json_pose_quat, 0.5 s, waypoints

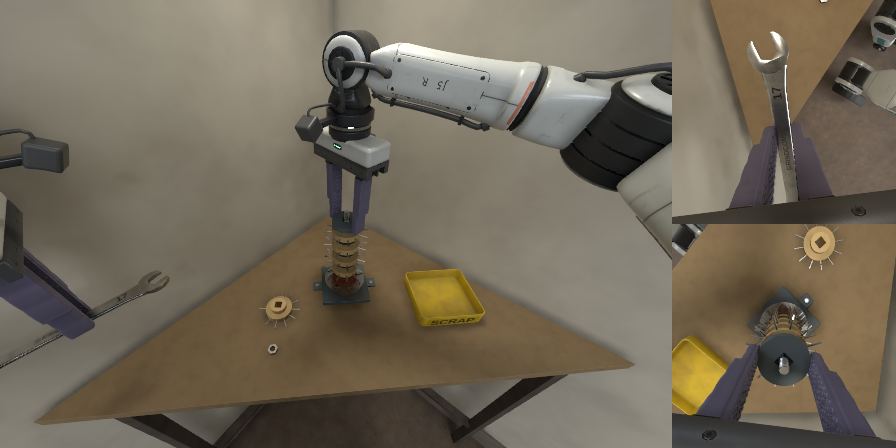R 525 -84 212, 1 0 -100, 84 54 0, 54. L 359 290 221, 0 -1 -100, -80 -60 0, 17. Base. Camera 155 -12 508, 76 -11 -64, -14 -99 0
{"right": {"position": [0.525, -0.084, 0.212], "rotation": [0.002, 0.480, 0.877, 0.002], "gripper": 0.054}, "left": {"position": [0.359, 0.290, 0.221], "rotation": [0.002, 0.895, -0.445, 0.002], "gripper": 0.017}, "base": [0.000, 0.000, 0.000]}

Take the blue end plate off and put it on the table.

{"right": {"position": [0.510, -0.095, 0.262], "rotation": [0.002, 0.484, 0.875, 0.002], "gripper": 0.044}, "left": {"position": [0.359, 0.289, 0.222], "gripper": 0.000}}
